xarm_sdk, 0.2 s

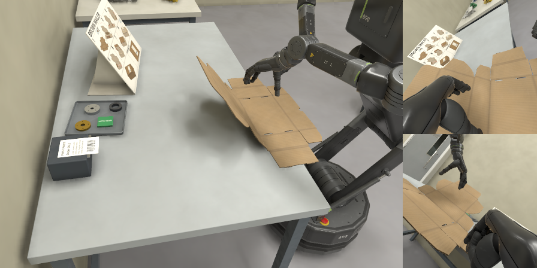R 281 -210 846, 62 27 -74, 68 28 67, 0, tips 21 45 80, 17 48 125, 6 43 75, -10 40 66, -23 38 60. L 452 23 953, 2 -3 -100, -55 84 -4, 96, tips 16 10 124, 21 -99 126, 4 -104 125, -12 -104 122, -28 -102 104. Base. Camera 925 904 1551, -21 -73 -65, -97 24 4
right.set_servo_cartesian([280.9, -210.1, 845.7, 137.6, -0.4, 112.8])
right.set_gripper_position(0)
right.move_thumb(21.0, 44.6, 80.2)
right.move_index(17.1, 48.2, 124.7)
right.move_middle(6.0, 43.3, 74.7)
right.move_ring(-9.9, 40.2, 66.0)
right.move_little(-22.7, 38.4, 59.7)
left.set_servo_cartesian([452.4, 22.9, 953.2, -177.8, 0.2, -146.9])
left.set_gripper_position(850)
left.move_thumb(15.6, 10.2, 123.7)
left.move_index(20.8, -99.4, 126.2)
left.move_middle(3.9, -103.8, 125.3)
left.move_ring(-12.4, -104.2, 121.8)
left.move_little(-27.7, -102.1, 103.5)
base.move(0.0, 0.0, 0.0)

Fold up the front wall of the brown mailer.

right.set_servo_cartesian([267.7, -200.5, 844.2, 127.6, -0.4, 113.4])
right.move_thumb(20.9, 44.2, 80.8)
right.move_index(17.0, 48.6, 124.7)
right.move_middle(5.9, 43.0, 74.7)
right.move_ring(-9.9, 40.2, 65.9)
right.move_little(-22.7, 38.4, 59.6)
left.set_servo_cartesian([438.3, 25.4, 902.1, -178.3, 0.2, -156.4])
left.move_thumb(15.5, 10.4, 123.9)
left.move_index(21.0, -102.9, 124.8)
left.move_middle(3.9, -103.4, 125.3)
left.move_ring(-12.5, -104.7, 121.7)
left.move_little(-28.0, -103.3, 102.8)
base.move(-0.1, 0.0, 0.0)
